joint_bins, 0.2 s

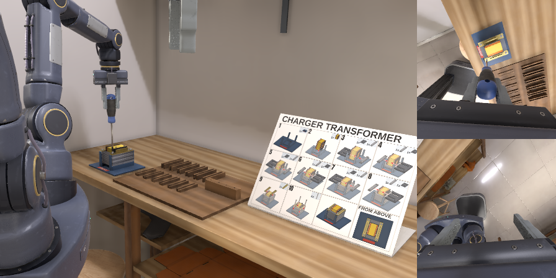R joints -92 14 -98 69 -6 111 -9, 346 -279 481, 0 0 -100, 0 -100 0, 110. L joints 40 1 -20 92 -9 72 42, 222 561 247, 1 -4 -100, 98 17 0, 31. Torso joints 526. Base. Camera 260 -889 493, 20 95 -25, 98 -20 3

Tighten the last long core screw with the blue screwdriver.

128 128 128 128 128 128 128 255 127 127 127 129 129 125 214 51 128 128 128 128
